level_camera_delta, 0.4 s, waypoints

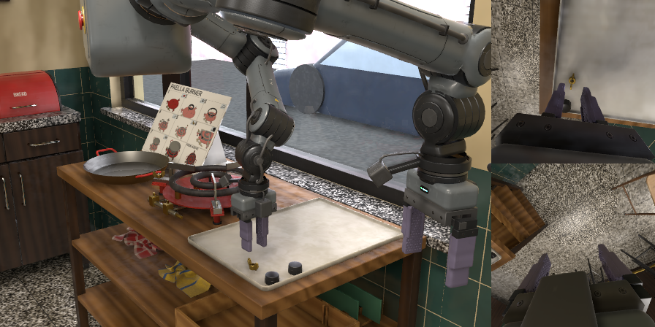R 259 367 717, 0 100 0, 30 0 -95, 94. L 16 563 1191, 1 100 0, 80 0 59, 32. Base. Camera 1484, 0 30 95, 100 1 0

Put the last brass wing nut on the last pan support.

R500500500 L496552499500499500500 B500500500
